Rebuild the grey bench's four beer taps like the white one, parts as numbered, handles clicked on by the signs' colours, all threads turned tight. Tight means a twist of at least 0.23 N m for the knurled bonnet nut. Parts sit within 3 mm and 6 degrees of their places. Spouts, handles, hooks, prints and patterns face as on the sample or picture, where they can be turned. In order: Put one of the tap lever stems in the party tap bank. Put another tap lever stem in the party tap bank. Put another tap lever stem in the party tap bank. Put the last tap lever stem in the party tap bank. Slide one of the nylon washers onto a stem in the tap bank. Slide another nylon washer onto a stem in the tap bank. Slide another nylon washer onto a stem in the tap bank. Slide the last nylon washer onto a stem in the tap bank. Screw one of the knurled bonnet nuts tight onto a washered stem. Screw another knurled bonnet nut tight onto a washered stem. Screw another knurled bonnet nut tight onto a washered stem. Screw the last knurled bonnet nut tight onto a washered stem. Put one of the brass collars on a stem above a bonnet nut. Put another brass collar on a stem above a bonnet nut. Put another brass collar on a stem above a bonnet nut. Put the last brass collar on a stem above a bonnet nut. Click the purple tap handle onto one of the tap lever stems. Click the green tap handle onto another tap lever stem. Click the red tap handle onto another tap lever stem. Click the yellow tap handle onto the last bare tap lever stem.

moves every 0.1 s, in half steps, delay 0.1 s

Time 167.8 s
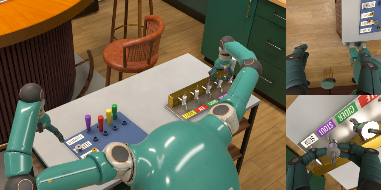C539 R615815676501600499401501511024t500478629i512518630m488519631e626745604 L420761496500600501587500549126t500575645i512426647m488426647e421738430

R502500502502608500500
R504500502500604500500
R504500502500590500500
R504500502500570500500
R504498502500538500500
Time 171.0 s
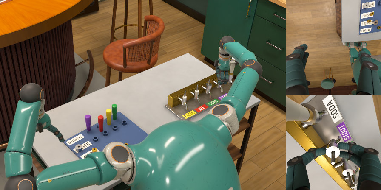C539 R616815676501600500518500402027t500475630i512518631m488520631e627747604 L420761496500600501587499549126t500575645i512426647m488426647e421738430

R500500500500502500500
R500500500500516500500t500506498i500495498m500494498
R500500500500534500500
R498500500500564500500
R498500500500592500500
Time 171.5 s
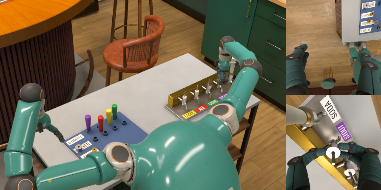C539 R616815677501600500500500400024t500477629i512518631m488519631e626747604 L420761497500600501587500549126t500575645i512426647m488426647e421738430

R500500500502604500500
R500500500502606500500t500506498i500495498
R500500502500608500500t500507497i500494497m500493497
R500500502500608500500i500495498m500494498
R500500502500606500500i500494497m500493497
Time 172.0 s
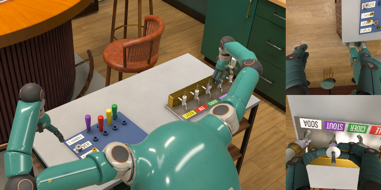C539 R616815676501600500417501445024t500478629i512518631m488519631e627746604 L420761496500600501587499549126t500575645i512426647m488426647e421738430

R500500502500606500500t500508497i500493497m500492497e496492500
R502500502500608500500
R502498502500608500500
R502498502500606500500
R502500502500604498500
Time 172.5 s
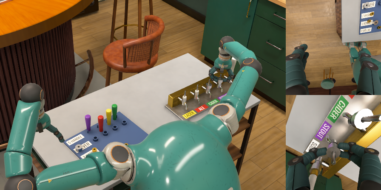C539 R615815676501600499408501540024t500478630i512518631m488519631e626745604 L420761496500600501587499550126t500575645i512426647m488426647e421738430

R504500502500590498500
R504500502500570500500
R504500502500540500500
hold
hold
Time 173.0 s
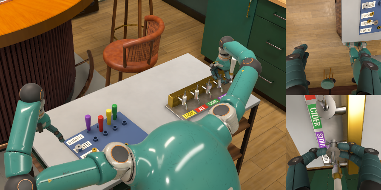C539 R615816677501600500448501586024t500478630i512518631m488519631e626745604 L420761496500600501587499549126t500575645i512426647m488426647e421738430

Rt500506497i500495497m500494497
Rt500502499i500498499m500498499
R506498500500498500500t500499500i500501500m500501500
R504500500500494500500t500498500i500502500m500502500
R504500500500482498500t500497500i500504500m500503500
R504500500500464498500t500496500i500504500m500504500
R502500500500434500500t500497500i500506500m500504500
